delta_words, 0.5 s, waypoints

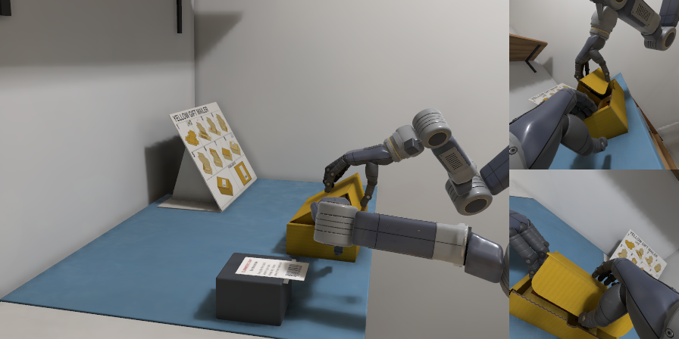R 215 314 1205, -31 95 9, -91 -32 27, 71, tips 15 4 125, 21 89 126, 4 90 125, -13 87 121, -27 86 110. L 178 370 1070, 9 79 60, -6 61 -79, 50, tips 15 -14 124, 21 -79 125, 4 -79 125, -13 -80 122, -27 -82 109. Base. Camera 1253, 0 21 98, 100 -1 0

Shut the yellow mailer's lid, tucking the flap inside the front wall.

R left 1 down 1 tipaway 0 close 21t501508500i500496500m500496500r500495500l499498499 L left 1 down 1 tipaway 0 close 6t500500499i499503500m500509499r500500500l500500500 B500500500
